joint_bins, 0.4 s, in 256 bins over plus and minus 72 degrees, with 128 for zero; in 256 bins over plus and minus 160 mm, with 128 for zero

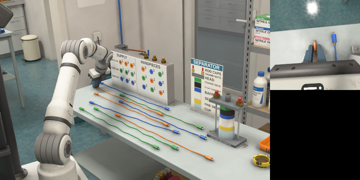R joints -49 40 74 31 52 -71, 452 591 18, -12 48 -87, 97 24 -1, 11. Torso joints 337. Base. Camera -160 -1192 722, 40 84 -37, 89 -45 -6

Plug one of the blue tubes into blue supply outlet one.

128 128 128 128 128 128 61 128 128 128 128
